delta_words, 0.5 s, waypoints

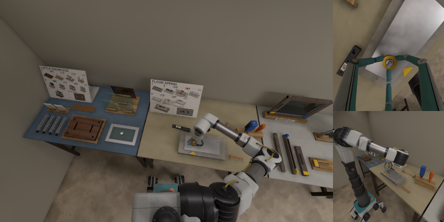R 205 1095 355, 0 100 0, -11 0 -99, 41, tips 0 -23 199, 25 15 199, -24 15 199. Base. Camera 1159, 0 87 50, 100 0 0

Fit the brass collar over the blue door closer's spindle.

R right 0 open 17t500488500i507504500m492504500 B500500500
